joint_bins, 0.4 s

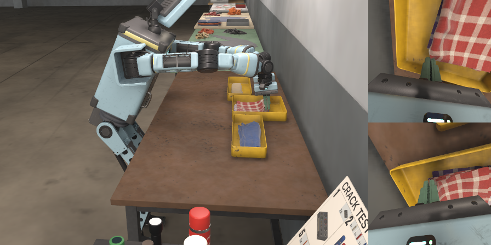R joints 122 4 -117 43 -71 70 126, 690 -102 58, 15 0 -99, -99 1 -15, 3. L joints 112 -2 -88 32 81 -81 -57, 695 66 60, 15 0 -99, -99 1 -15, 2. Torso joints 417. Base. Camera 491 -1961 701, -11 92 -37, 99 11 -1

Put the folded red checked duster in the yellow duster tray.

122 123 129 114 127 125 121 7 125 116 128 103 126 135 115 3 128 128 128 128
